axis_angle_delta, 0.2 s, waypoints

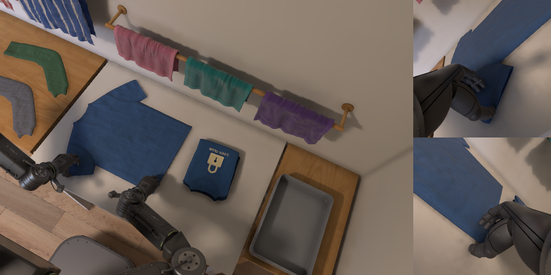R 477 -154 814, 6 0 -100, 100 0 6, 39, tips 13 14 104, 18 66 106, 3 65 105, -10 66 102, -23 68 92. L 413 136 815, 5 0 -100, -100 -1 -5, 40, tips 13 -13 104, 18 -66 106, 3 -66 105, -10 -66 102, -23 -67 92. Base. Camera 240 -426 1999, 41 12 -90, 44 -89 8

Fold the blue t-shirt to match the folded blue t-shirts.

right position: 0.0 0.0 -0.2; gripper: 3.9; thumb: 0.0 0.0 0.0; index: 0.0 0.0 0.0; middle: 0.0 0.0 0.0; ring: 0.0 0.0 0.0; little: 0.0 0.0 0.0
left position: 0.0 0.0 -0.1; rotation: -0.09 -0.99 0.07 0.1; gripper: 4.0; thumb: 0.0 0.0 0.0; index: 0.0 0.0 0.0; middle: 0.0 0.0 0.0; ring: 0.0 0.0 0.0; little: 0.0 0.0 0.0
base: 0.0 0.0 0.0
